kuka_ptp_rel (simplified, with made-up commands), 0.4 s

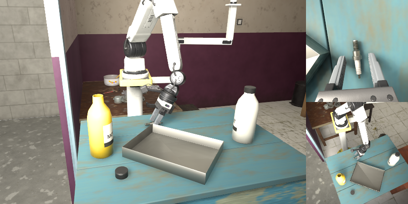R joints -24 36 123 -46 40 -33, 450 55 21, 6 -47 -88, -99 -12 0, 40. Camera 1285 -56 405, -93 12 -34, 12 99 1

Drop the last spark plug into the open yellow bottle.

PTP_REL {A1 0.08, A2 0.64, A3 -0.19, A4 -0.45, A5 -0.33, A6 0.49}
